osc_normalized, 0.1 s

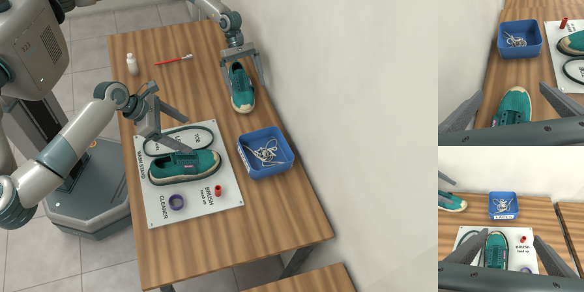R 674 -163 279, 62 25 -75, 38 -93 0, 104. L 794 235 113, 42 -51 -75, -77 -64 0, 128. Base. Camera 919 -734 1114, -13 55 -83, 97 25 1

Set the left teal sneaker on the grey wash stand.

[0.021, -0.023, 0.111, 0.004, -0.020, -0.027, -0.62, -0.053, 0.129, -0.008, -0.006, -0.002, -0.064, -1.00, 0.000, 0.000, 0.000]
